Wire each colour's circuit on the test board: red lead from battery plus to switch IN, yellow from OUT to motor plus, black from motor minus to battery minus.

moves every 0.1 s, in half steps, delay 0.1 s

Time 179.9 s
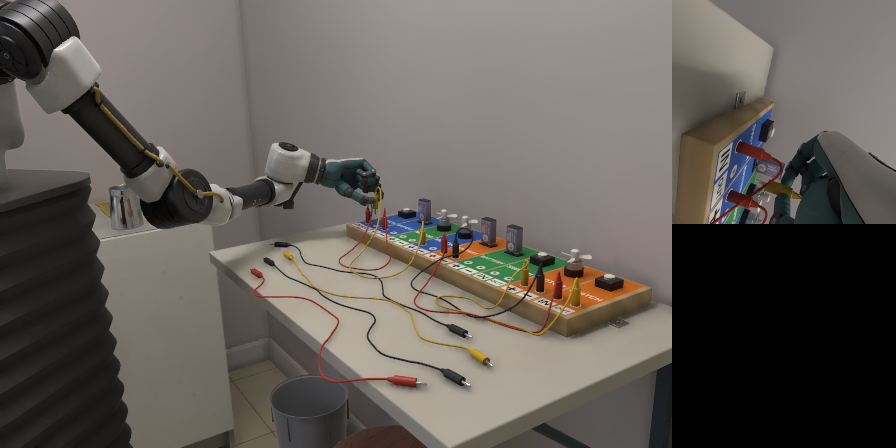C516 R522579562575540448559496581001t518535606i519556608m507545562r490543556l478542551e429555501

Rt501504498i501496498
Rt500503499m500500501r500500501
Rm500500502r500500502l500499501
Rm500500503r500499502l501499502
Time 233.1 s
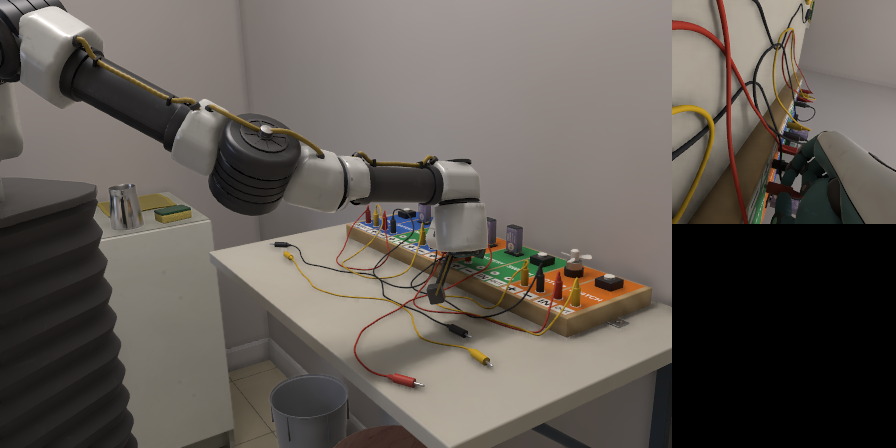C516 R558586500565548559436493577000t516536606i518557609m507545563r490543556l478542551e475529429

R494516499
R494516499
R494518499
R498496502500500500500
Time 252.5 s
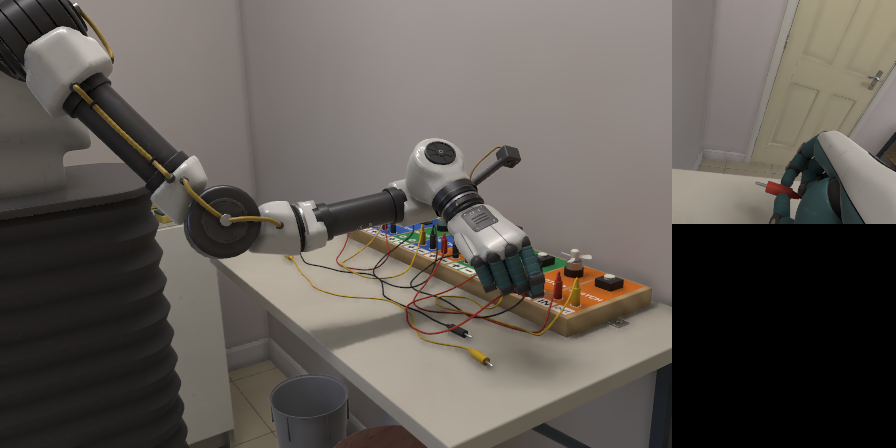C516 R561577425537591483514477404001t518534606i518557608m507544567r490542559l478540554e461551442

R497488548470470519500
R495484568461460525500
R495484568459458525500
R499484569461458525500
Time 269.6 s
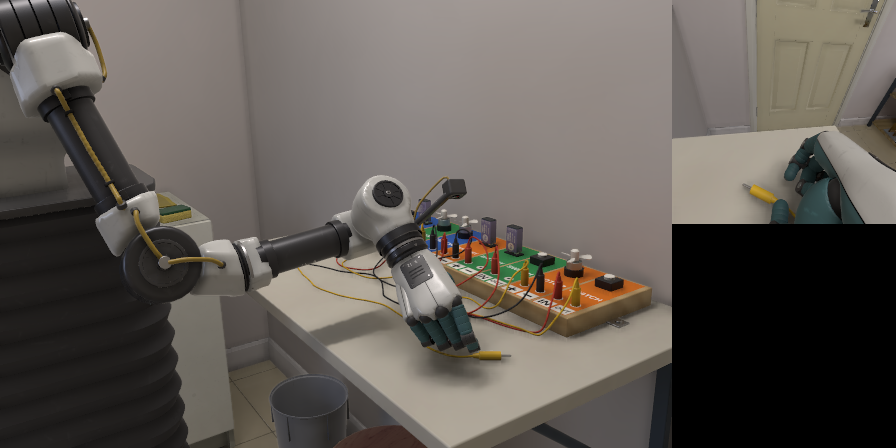C516 R542592425549587500500501400011t517528607i517566608m507543574r490540566l479539559e442561429

hold
R516512499498508502500t500501500i500499500
R533528500498516502500t501503499i501497499m500500499r500500499l500500499
R532534504500514502500t500501500i500499500m499500500r500500501l500499500
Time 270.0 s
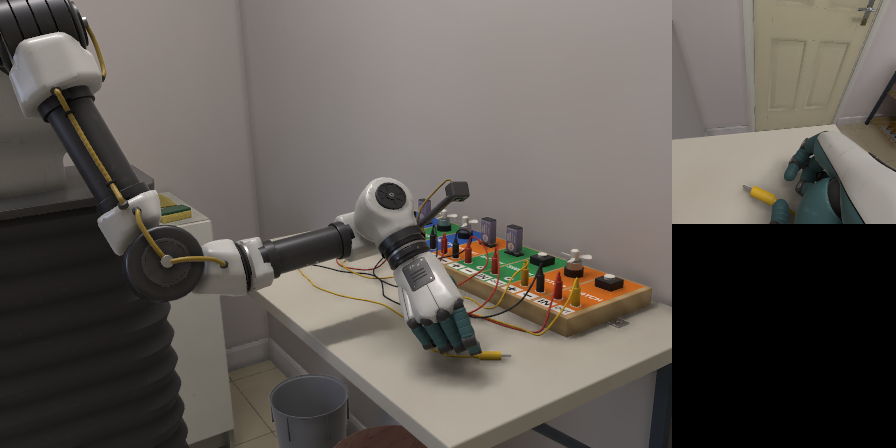C516 R545594425548588497495500400010t517529606i518565608m507543574r490540566l479539559e445560433

R516528503500508502500t500503499i500497499m500500499r500500499l500500499
R502514500t500499500i499500500m500500501r500500501l500500501
R498504500t500502499i500497499m500500499r500500499l501500500
Rt500500501i500500501m500500501r500500501l500500501
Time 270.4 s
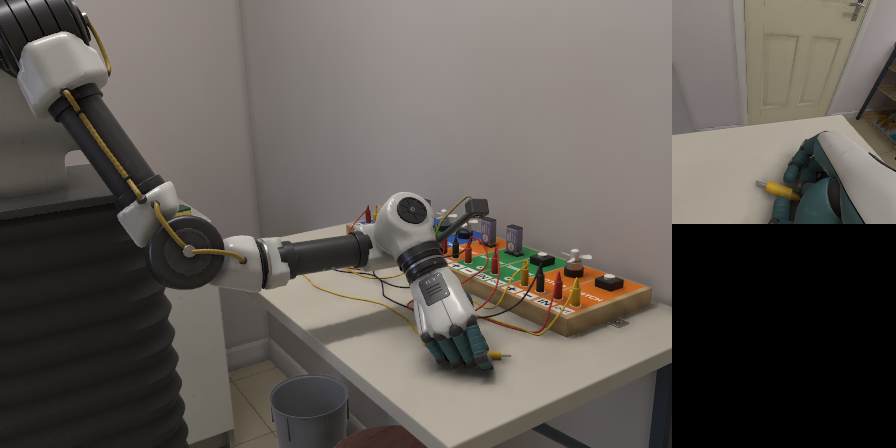C516 R548599425547588496491500400007t518531606i518563607m506543574r490540566l479539559e448559436

hold
Ri500501500
Rt500504500i501495500
R498500502t500505500
R498502500i500495500
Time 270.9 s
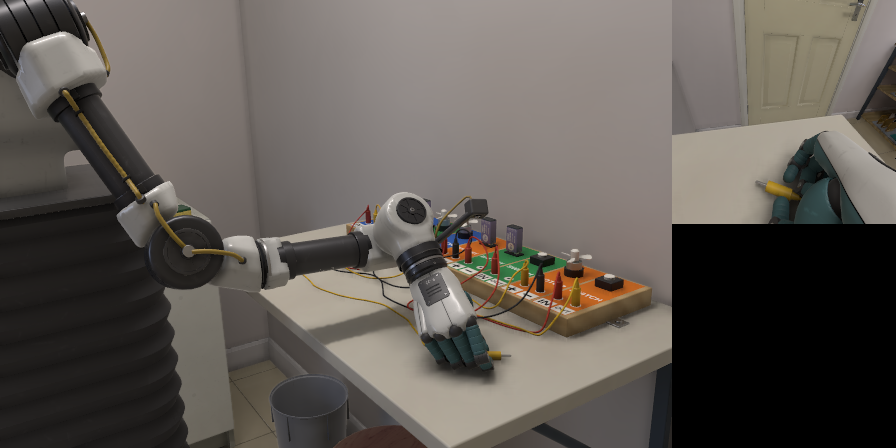C516 R548599425547588496492500400004t518533607i518561608m506543575r490540566l478539560e448559436

Ri500495500
Rt500499499i500497498m500500499r500500499l501500499
Rt500502497i501495497m500500497r500500497l501500497
Rt500506496i501494496
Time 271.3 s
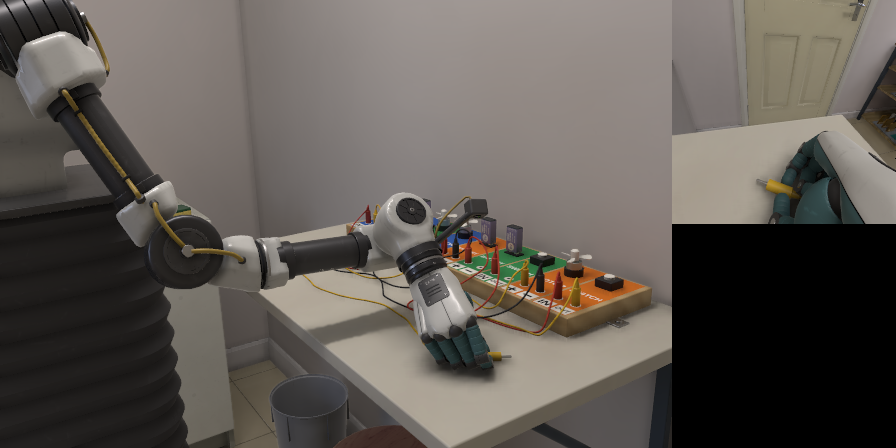C516 R548599425548588496492500400001t518534606i518557608m506543574r490540566l479539559e448559436

Rm500500497r500500497l501500497
Rt500507498i501494498m500500497r500500497l501500497
R498494502498498500500m500500497
R497476504491490504500m500500497r500500497l500500498
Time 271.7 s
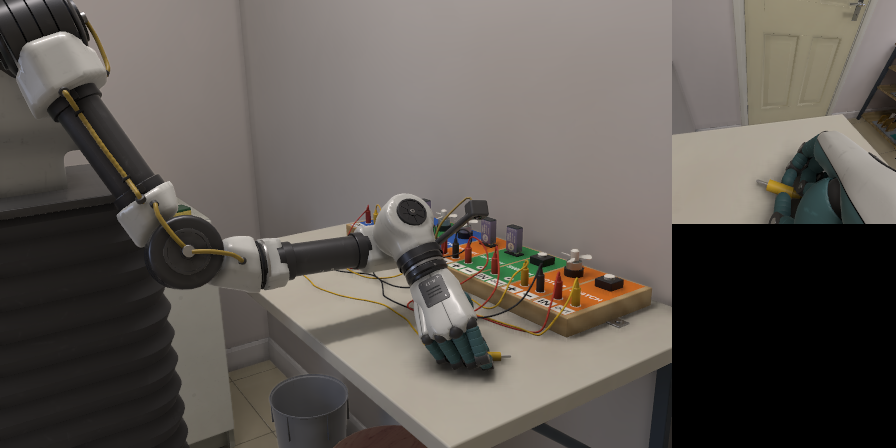C516 R548599425547588496492500400000t518535605i519557607m507543570r490540562l479539555e448559436

R501452504482482509500t500505498i501495498m500500497l500500498
R504430509477476514500t501502499i501497499m500500497r500501497l500500498
R506418513475476514500l500501499
R506410520475476514500m500501499
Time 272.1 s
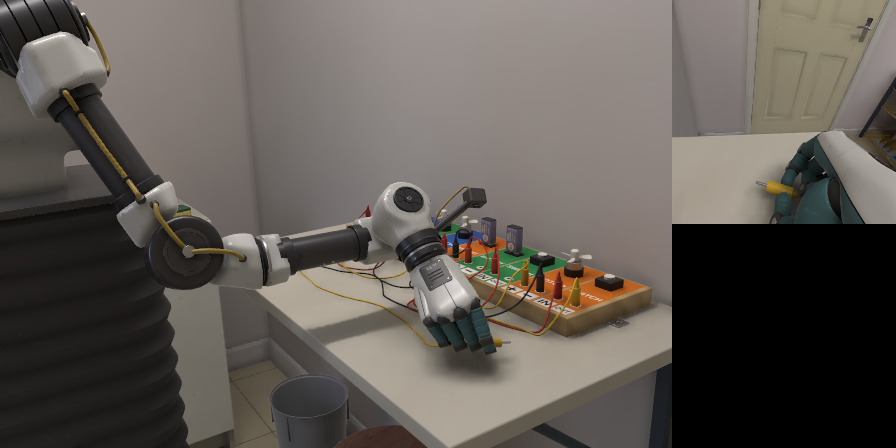C516 R548591426542590491504488401000t518535606i519557608m507543566r490541559l479539553e449558437

R506414522477476514500t500502499i500497498r500501500l500501500
R503440517484484509500m500501501r500501501
hold
hold
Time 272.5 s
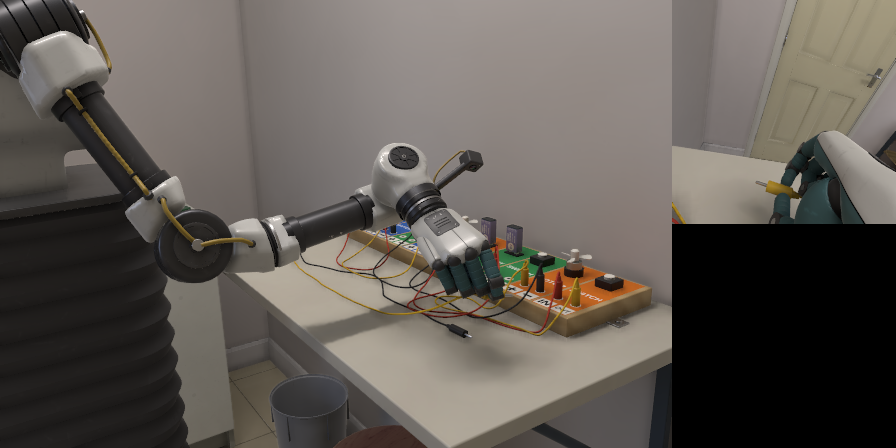C516 R549577429537592484518476405001t518534606i518557608m507544566r490542559l478540553e451557439

hold
hold
hold
B499501504
B497504516
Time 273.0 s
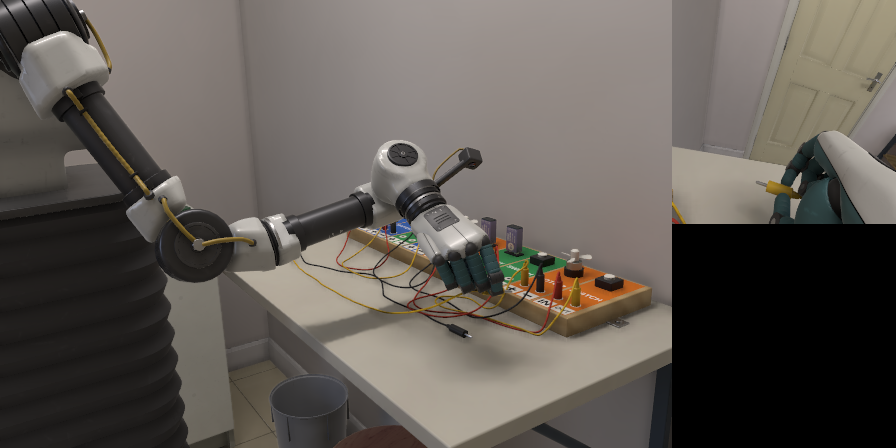C516 R549577429537591484518476405001t518534606i518557608m507544566r490542559l478540553e451557439

R498496502 B494509532
B492514549
B489518561
B487520569
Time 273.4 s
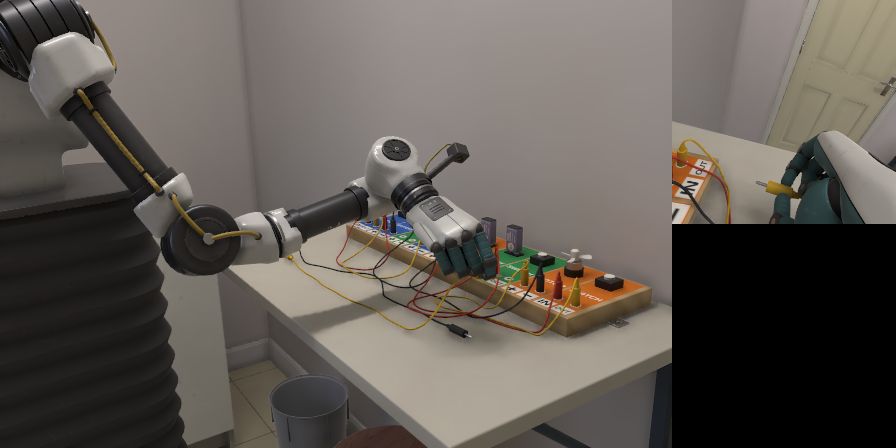C516 R550577453539591489530476408001t518534606i518557608m507544566r490542559l478540553e451558450

B486520572
B488519569
B489517563
B491513550
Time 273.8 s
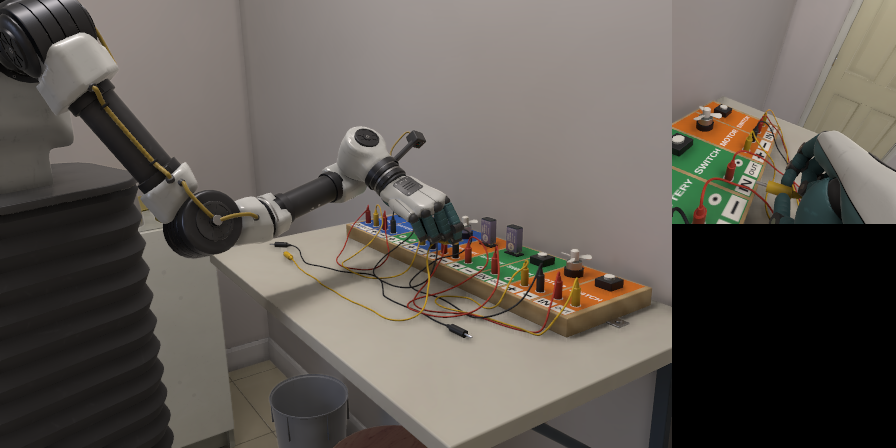C516 R543577490540591497547476415001t518534606i518557608m507544566r490542559l478540553e447557468

B494509534
B497505517
hold
hold
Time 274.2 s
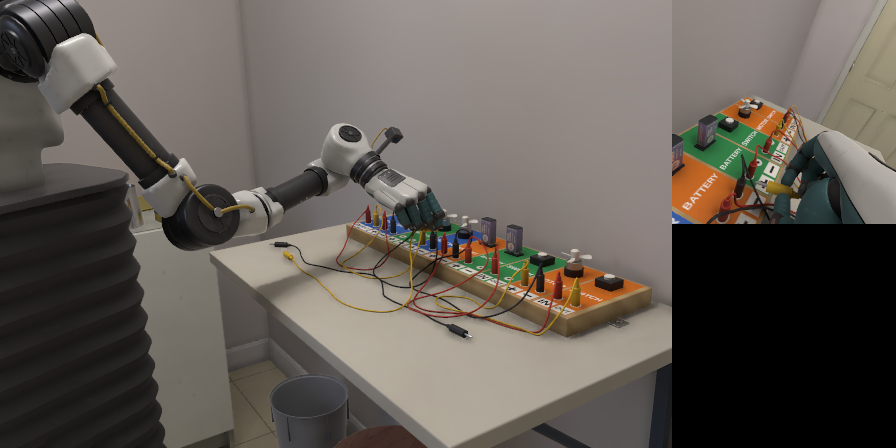C516 R540577502541591499553476418001t518534606i518557608m507544566r490542559l478540553e446557474

hold
hold
hold
R510490481483484503500
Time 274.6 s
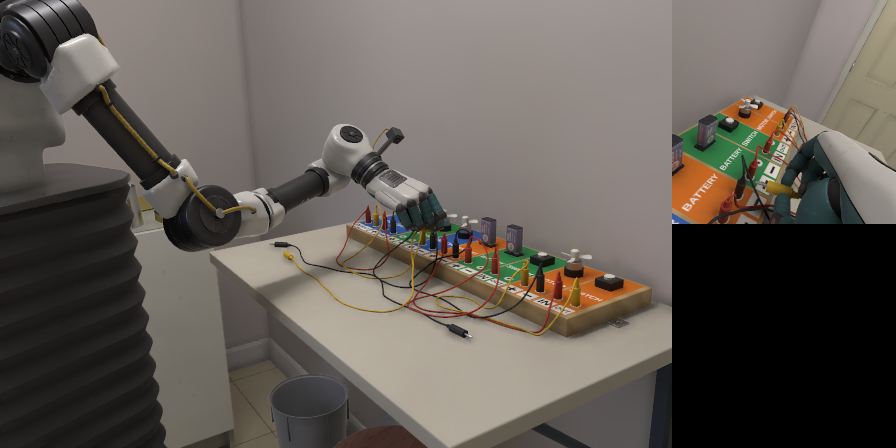C516 R540577502541591499553476418001t518534606i518557608m507544566r490542559l478540553e446557474

R525488464465470503500
R536486450454460505500
R536486452454458505500
R536484452452458507500l500500501
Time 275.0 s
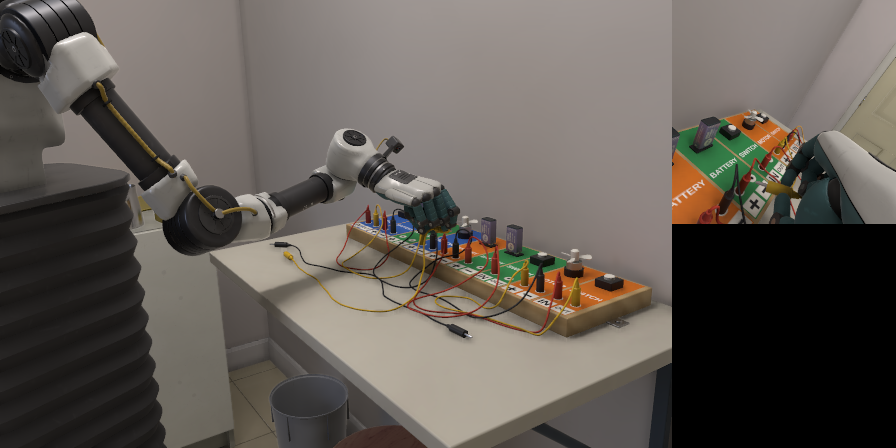C516 R546576493539591485570460441001t518534606i518557608m507544566r490542559l478540553e448557466

R535484456452458505500
R536484460454458505500t501503499i501496498m500500499r500500499l500501500
R536484460454458505500t501504499m500500498r500501498l500501499
R536484460454458505500t500505498i501495497l500501498
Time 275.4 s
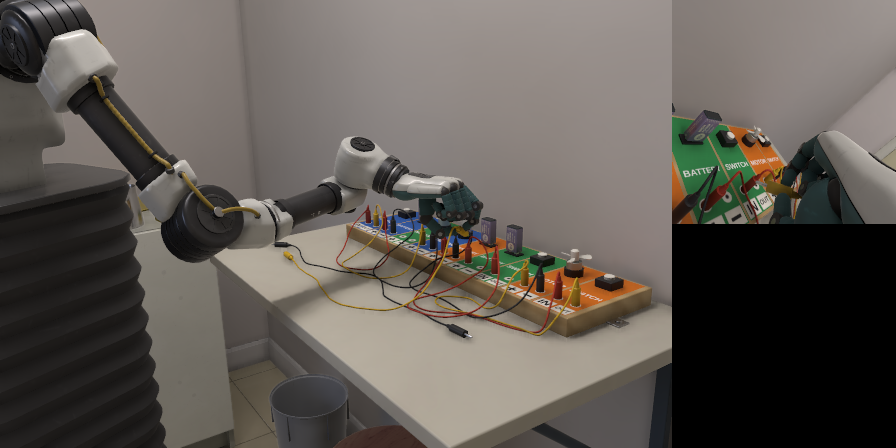C516 R554573485542585468584450477001t518534606i519557608m507544565r490542558l478541553e450554455

R536486462454458505500m500500498r499501498
R535488464454458505500i501494497
R535488466452458505500t501506497
R532492470452458505500m500501499
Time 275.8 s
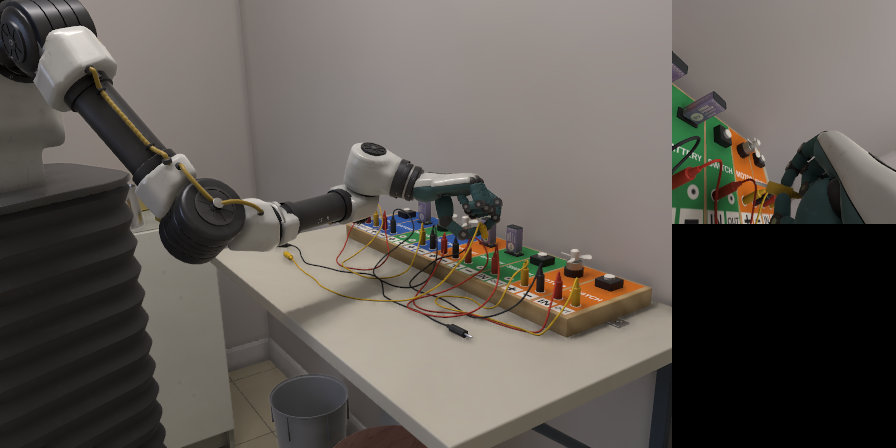C516 R562571476550573454586454521001t517535606i519556608m507545564r489543557l478542552e453550444

R529494475454458507500r500500499
R525502485454458507500
R520510494454458505500
R515520505454458505500
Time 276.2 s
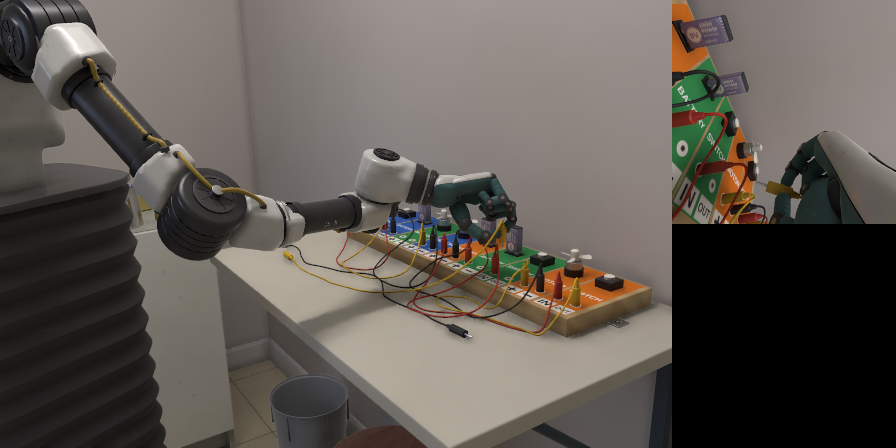C516 R568572473561561449577470557001t518535606i519556608m507545563r490543556l478542551e455546438

R510526512454460505500
R507528516458464504500
R505530515464468505500
R504530511475476503500t501505498l500500499
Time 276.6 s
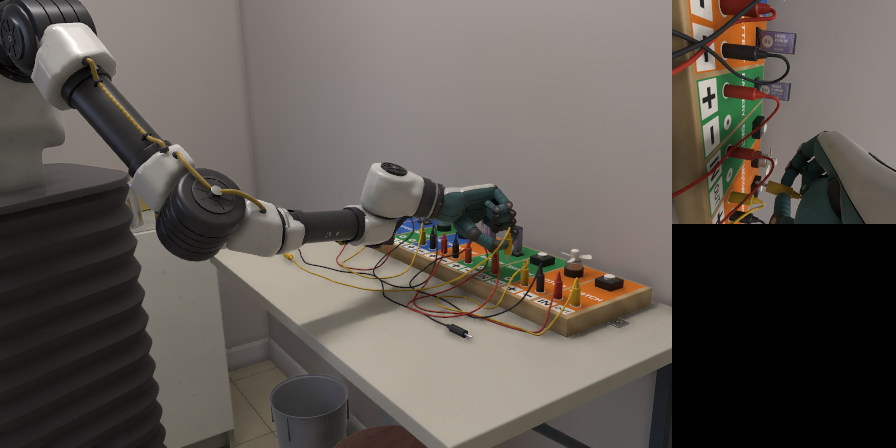C516 R570577475570550449564489576001t518535606i519556608m507545563r490543556l478542551e454547439

R500528508483484503500t500503499i500496499l501500500
R497518504492490500500i500497499m500499502r500500501l501500501
Rr500499502l501499502
Ri501496498m500499503r500499503
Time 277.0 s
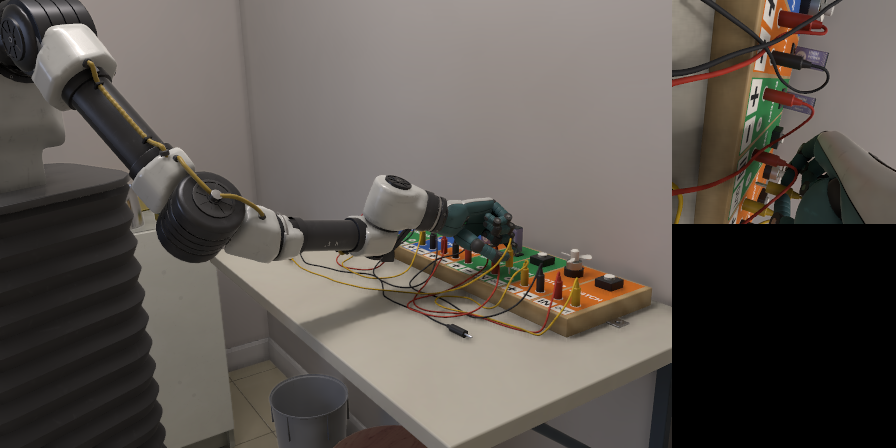C516 R570581476574547451557496582001t517535606i518557608m507544565r490542557l478541552e454548440

R498496502
hold
R498500502
R498506502500502500500
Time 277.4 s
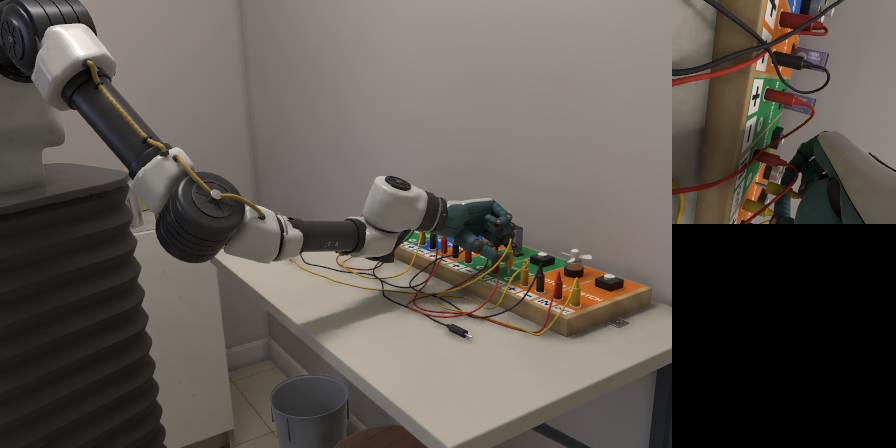C516 R570581476574547451557496582001t517535606i519556608m507544566r490542559l478541553e454548440

R497510504
R497512504502502498500
R498506502
R498502500500500500500
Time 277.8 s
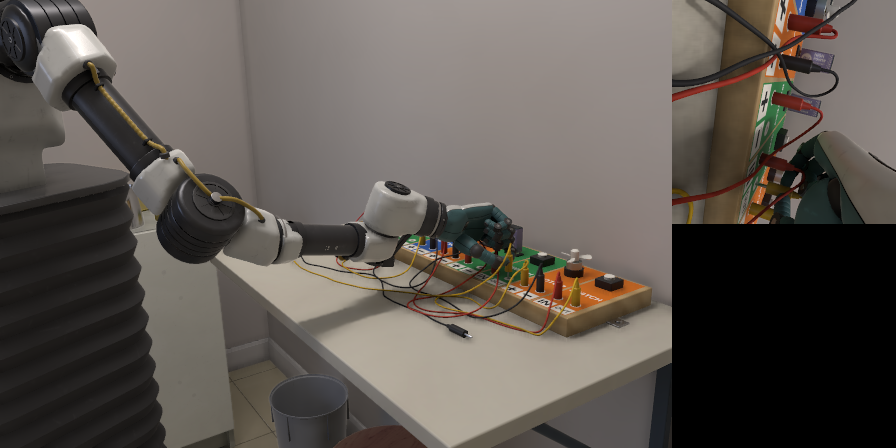C516 R570584477573547451558494581001t517535606i519556608m507544566r490542559l478541553e453549442

hold
hold
hold
R498500502t501506498i501494497m500500501l500500501
R498502502t501509496i501491495m499500500
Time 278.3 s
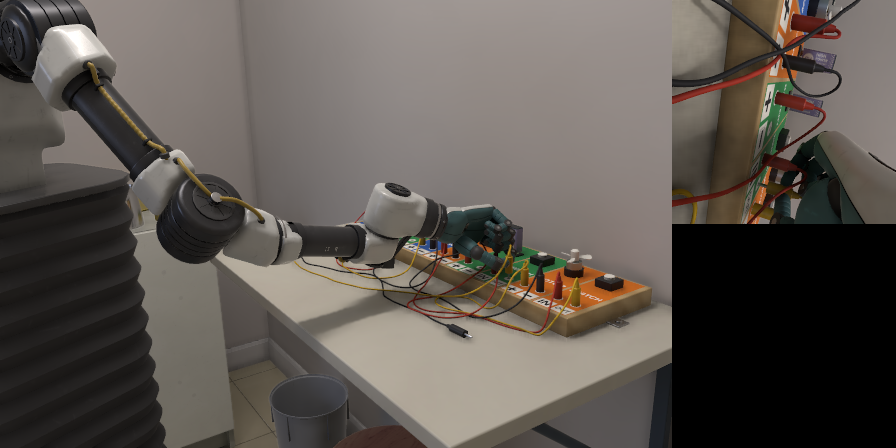C516 R570584477573547451558495581000t517535606i519556608m507544566r490542559l478541553e453549442

Rt502510495i502490494m500500498r500501498l500501499
R498500500t502512494i502489493
Rt502514493i503487492m500501498r500501498l500501498
Rt502516491i502485490m500501498r500501498
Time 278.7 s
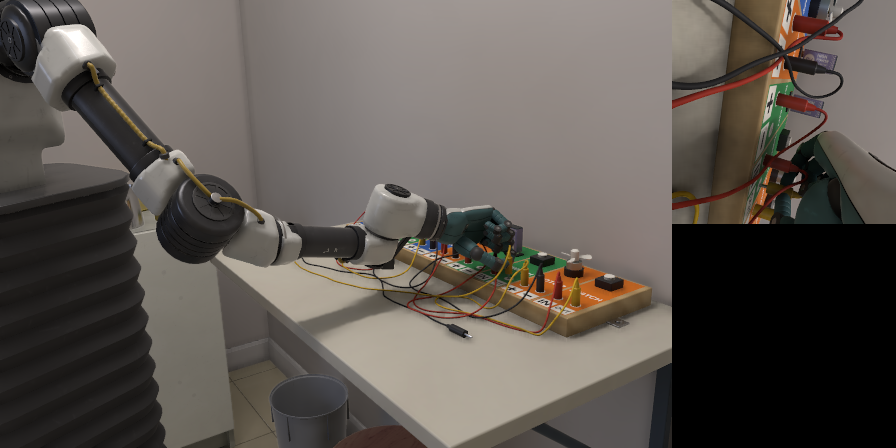C516 R570584477573547451558495581000t517535606i519556608m507544565r490543557l478542552e453549442

Rt503517490i504484489
R498502500t503520488i504481487
R498506500
R498508500
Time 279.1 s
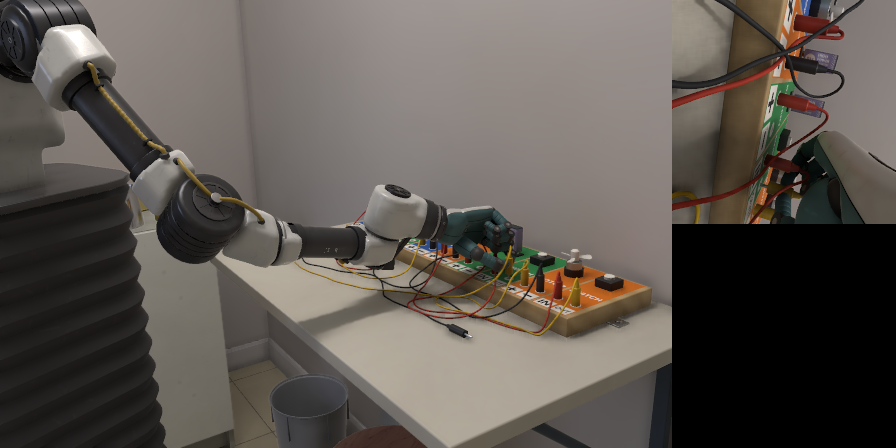C516 R570585477573547451558495581000t517536606i519556608m506545563r490543556l478542551e453549442

R498510500
R498512500
R498514500
R498516500
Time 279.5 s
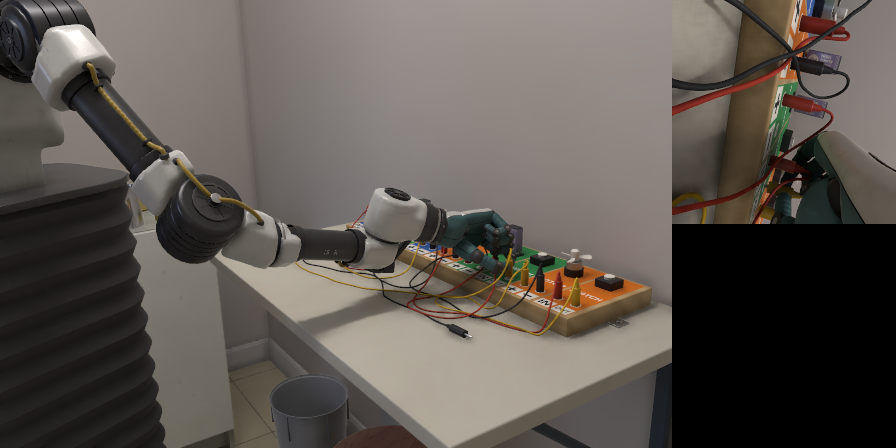C516 R570586477573547451558495581000t516536606i519556609m506545563r490543556l478542551e453549443

R498518500
R498518500
R498518500
R500498502500500500500
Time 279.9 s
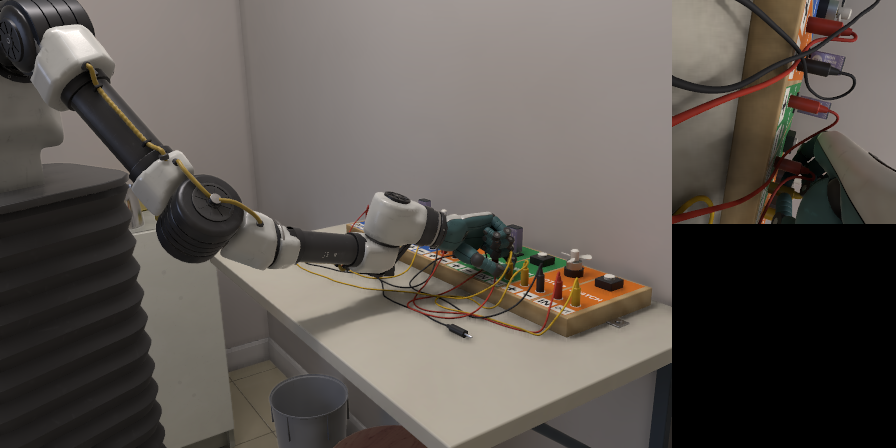C516 R570587477574547451558495582000t515536606i518556609m506545563r490543556l478542551e453550444

hold
hold
hold
hold
